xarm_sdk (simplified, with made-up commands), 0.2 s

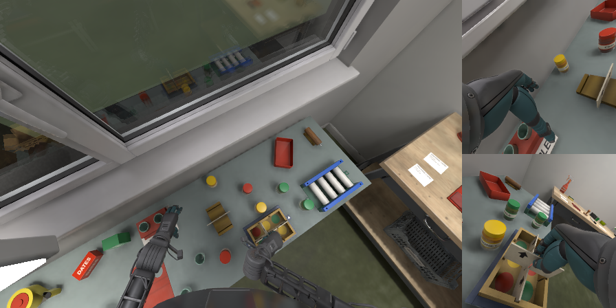R 138 -181 896, 6 -7 -100, 44 -89 8, 0, tips 15 38 124, 24 51 126, 6 53 125, -10 43 56. L 202 241 953, 0 0 -100, -100 0 0, 96, tips 15 12 123, 21 -106 124, 4 -106 125, -13 -107 122. Base. Head 0 69. Camera 216 0 1774, 36 0 -93, 0 -100 0
right.set_servo_cartesian([137.6, -181.3, 896.4, 175.2, -1.3, 26.5])
right.set_gripper_position(0)
right.move_thumb(15.0, 38.5, 123.6)
right.move_index(24.2, 51.5, 125.6)
right.move_middle(6.2, 53.1, 124.8)
right.move_ring(-10.4, 42.7, 55.8)
left.set_servo_cartesian([201.5, 240.9, 952.7, 180.0, 0.0, -90.0])
left.set_gripper_position(850)
left.move_thumb(15.0, 12.0, 123.1)
left.move_index(21.1, -105.7, 124.2)
left.move_middle(4.0, -106.2, 125.3)
left.move_ring(-12.6, -106.9, 121.5)
base.move(0.0, 0.0, 0.0)
head.move(-0.1, 68.8)

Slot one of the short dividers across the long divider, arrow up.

right.set_servo_cartesian([137.6, -181.3, 885.4, 175.2, -1.3, 26.5])
right.move_thumb(16.1, 48.9, 119.5)
right.move_index(22.0, 45.3, 122.9)
right.move_middle(5.8, 48.1, 122.5)
right.move_ring(-10.4, 42.3, 56.0)
left.set_servo_cartesian([201.6, 241.0, 952.8, 180.0, 0.0, -90.0])
